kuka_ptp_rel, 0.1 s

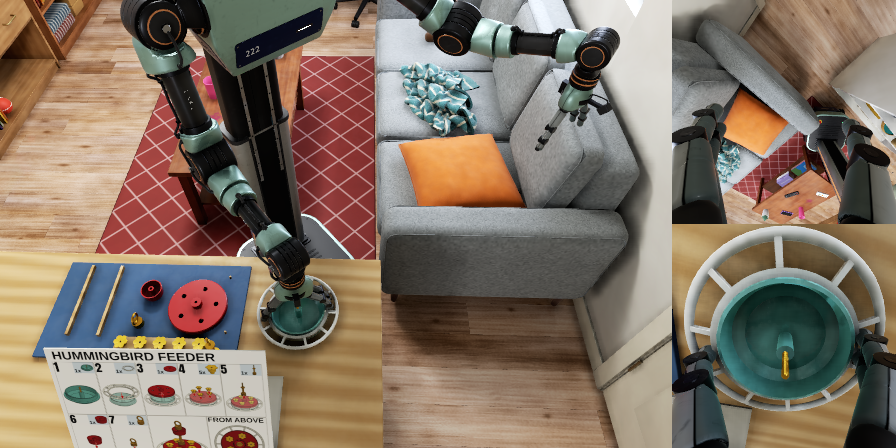R joints 10 1 79 0 -88 -67, 483 -259 35, 0 -1 -100, 39 92 -1, 126, tips 0 -82 141, 12 82 142, -12 82 142. L joints 45 31 57 22 -105 74, 599 490 271, 0 0 -100, 0 -100 0, 126, tips 0 75 145, 12 -74 147, -12 -74 147. Torso joints 932. Base. Camera 981 -487 1111, -48 35 -80, 61 79 -3

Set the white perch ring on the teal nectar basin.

R: PTP_REL {A1 0.04, A2 0.04, A3 -0.58, A4 0.04, A5 0.54, A6 -0.01}
